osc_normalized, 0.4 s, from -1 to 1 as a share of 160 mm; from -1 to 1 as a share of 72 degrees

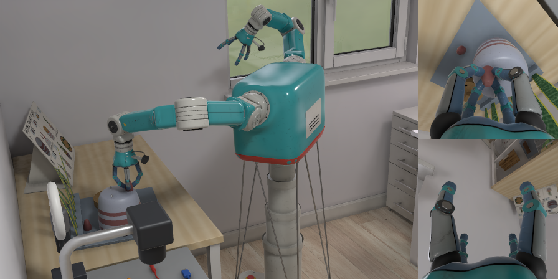R 329 -278 434, 64 1 -76, 53 72 46, 126, tips 0 -73 123, 72 0 123, 0 72 123, -72 0 123. L 344 552 161, 0 1 -100, -62 78 0, 19, tips 0 18 123, 18 0 121, 0 -15 122, -13 0 122. Base. Camera -674 1853 920, 44 -82 -35, -89 -46 -5

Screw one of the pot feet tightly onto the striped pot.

[0.000, 0.000, 0.000, 0.000, 0.000, 0.000, -1.00, 0.000, 0.000, 0.000, 0.000, 0.000, 0.000, 0.000, 0.000, 0.000, 0.000, 0.000, 0.000, 0.000, -0.004, 0.000, 0.002, 0.003, -0.559, 0.94, 0.000, 0.000, 0.000, 0.000, 0.000, 0.000, 0.000, 0.000, 0.000, 0.000, 0.000, 0.000, 0.000, 0.000, 0.000]
